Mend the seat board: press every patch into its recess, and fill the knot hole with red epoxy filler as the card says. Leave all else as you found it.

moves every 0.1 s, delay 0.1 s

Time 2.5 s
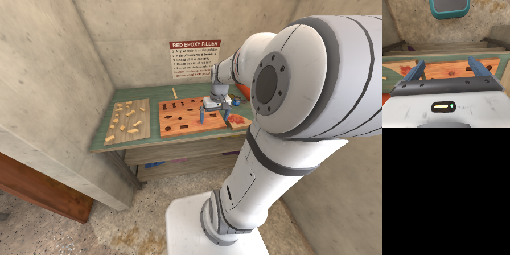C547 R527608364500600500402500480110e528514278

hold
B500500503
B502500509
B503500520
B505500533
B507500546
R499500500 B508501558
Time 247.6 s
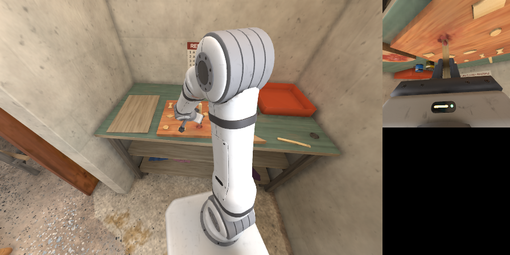C547 R512631394538572558416500554016e514519303

R500494500
R501490500
R501488499
R501490500
R501493500
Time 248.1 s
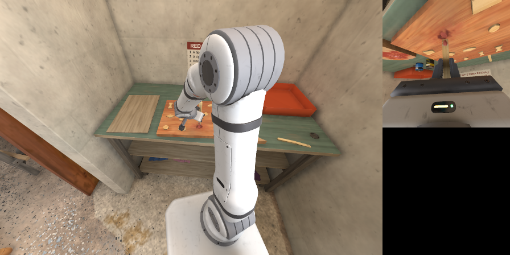C547 R512627393537573558416500554016e515518300

R501496500
hold
hold
hold
R500491499
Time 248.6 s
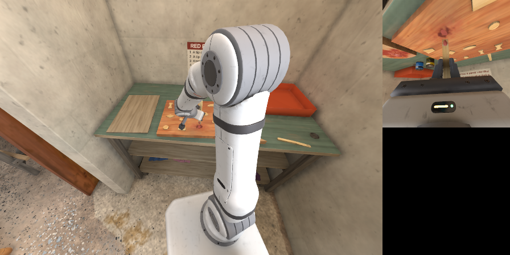C547 R512626393537572558416500554016e516518298

R500479500
R500465500
R503457500499499501500
R513460499496494503500
R526471498492489504500
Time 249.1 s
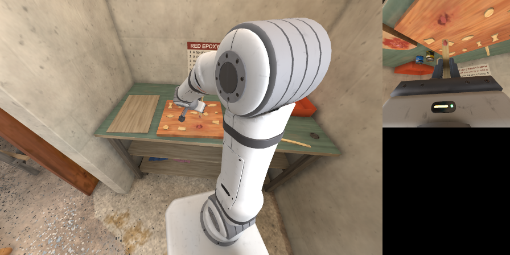C547 R513610393535574558415500553016e520515290

R532488498490487505500
R532501498489486504500
R532509498489486504500
R533511498489486503500
R534512497489485503500
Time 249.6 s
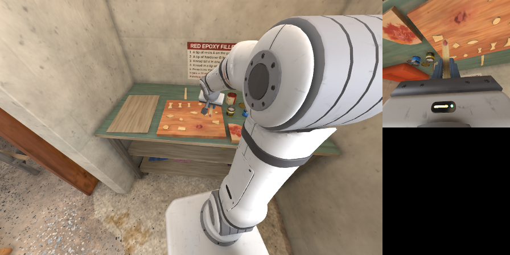C547 R530608392516586549405500531016e527514281

R535513497488484502500
R540515496486483502500
R546517495484481501500
R550518495483479500500
R551517494483478498500
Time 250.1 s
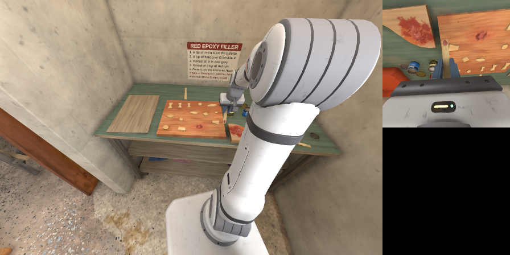C547 R552616389500596528400500500016e532515291

R552517494483479497500
R553517494483479496500
R554517494483479494500
R554517494484479492500
R555516495485479491500
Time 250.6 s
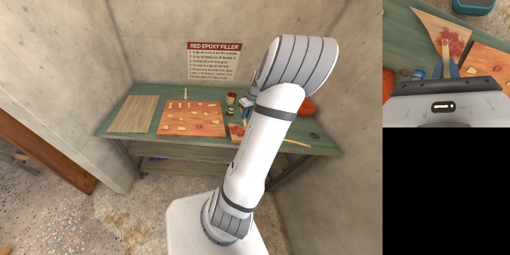C547 R580625386501600497407499462016e544523310

R556516495485479490500
R556515496486479489500
R556515497487479488500
R556514497488478487500
R557514498488478486500
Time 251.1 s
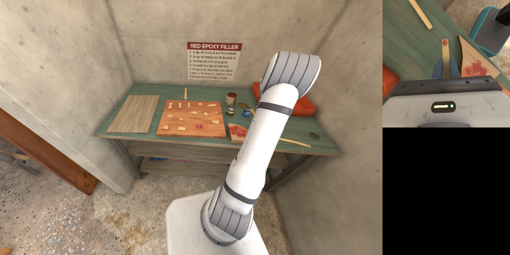C547 R609633383523594475428499431016e556533325

R557513499490478484500
R557514500491479484500
R557514501492479484500
R554515502494479484500
R541521502496483487500
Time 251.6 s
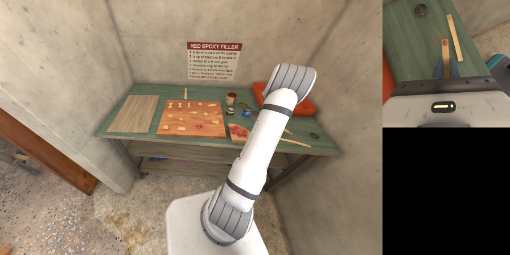C547 R640641382555579474458499409016e564543332

R526526502498489491500
R512525503500494495500
R503520503
R499510501500499499500
hold
